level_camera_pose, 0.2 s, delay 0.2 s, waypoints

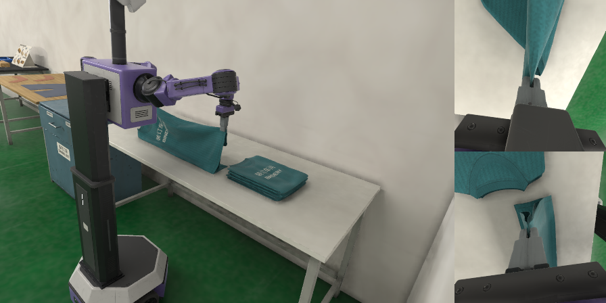R 23 464 1425, 0 100 0, -62 -1 -78, 4. L -450 466 1806, -1 100 -1, -63 -1 -78, 3. Base. Camera 696, 3 38 92, 100 -9 0
R506616606500600500438499422004 L387616702499600499437499422003 B500500500

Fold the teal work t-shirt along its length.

R509621610498600497437496423003 L391621706500600500437500422002
